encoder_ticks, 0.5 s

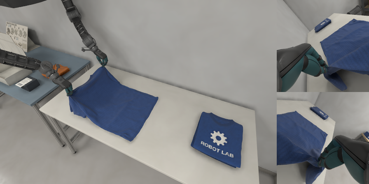R joints 25 48 -79 90 -12 -40 92, 442 -247 999, 7 1 -100, 100 1 7, 0, tips 17 40 125, 22 52 126, 8 51 126, -12 47 121. L joints -5 15 -33 88 -21 -44 50, 448 131 1006, 9 0 -100, -100 -1 -9, 0, tips 16 -45 124, 22 -54 127, 4 -47 124, -13 -47 122. Torso joints 750. Base. Camera 1228 -725 1745, -33 65 -69, 89 46 0
2328,2600,1154,3073,1909,1595,3091,0,17,40,125,22,52,126,8,51,126,-12,47,121,1995,2220,1675,3051,1805,1552,2613,0,16,-45,124,22,-54,127,4,-47,124,-13,-47,122,750,0,0,2048

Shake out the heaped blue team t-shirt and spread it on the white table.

2272,2562,1151,3005,1854,1622,3131,0,20,79,103,18,26,113,5,39,119,-12,47,121,1961,2202,1671,2982,1755,1599,2661,0,20,-80,103,18,-26,113,5,-39,119,-13,-47,122,750,0,0,2048
